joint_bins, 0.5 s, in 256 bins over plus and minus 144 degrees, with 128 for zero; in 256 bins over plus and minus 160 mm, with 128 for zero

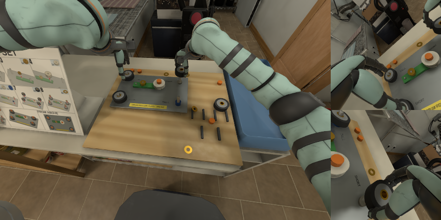R joints 85 27 -45 74 77 -89 52, 653 9 95, 0 0 -100, 87 50 0, 52, tips 13 6 104, 18 70 106, 3 70 105. L joints 109 77 -77 121 102 -97 111, 529 198 183, 0 0 -100, -99 -17 0, 69, tips 13 2 105, 18 -80 106, 3 -80 106. Torso joints 164. Base. Head 7 42. Camera 195 12 445, 56 9 -82, 12 -99 -3

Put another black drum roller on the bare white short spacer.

128 128 128 128 128 128 129 116 129 128 128 128 128 128 128 128 128 128 128 128 128 128 128 128 217 128 128 128 128 128 128 128 128 128 128 128 128 128 128 128
